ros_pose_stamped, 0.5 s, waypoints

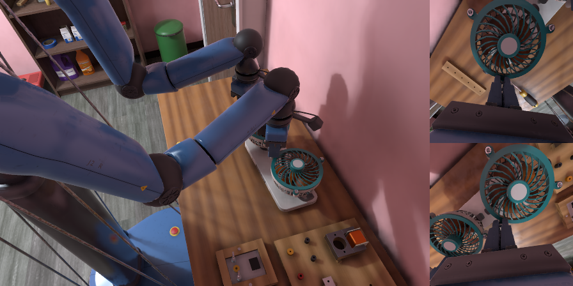R 479 30 143, 0 0 -100, -27 -96 0, 7. L 439 202 143, 0 0 -100, -76 -65 0, 8. Base. Camera 319 -440 768, 1 64 -76, 99 -11 -8
right_pose: {position: {x: 0.4787, y: 0.0303, z: 0.1434}, orientation: {x: -0.991, y: 0.134, z: -0.002, w: 0.000}}
right_gripper: {position: 0.0072}
left_pose: {position: {x: 0.4393, y: 0.2023, z: 0.1427}, orientation: {x: -0.910, y: 0.415, z: 0.000, w: 0.001}}
left_gripper: {position: 0.0076}
base: {forward: 0.0000, left: 0.0000, turn_left: 0.000}

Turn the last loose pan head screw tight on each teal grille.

right_pose: {position: {x: 0.4785, y: 0.0300, z: 0.1431}, orientation: {x: -0.748, y: 0.664, z: -0.002, w: 0.003}}
right_gripper: {position: 0.0001}
left_pose: {position: {x: 0.4389, y: 0.2018, z: 0.1424}, orientation: {x: -0.524, y: 0.852, z: -0.001, w: 0.001}}
left_gripper: {position: 0.0000}
base: {forward: 0.0000, left: -0.0002, turn_left: 0.000}
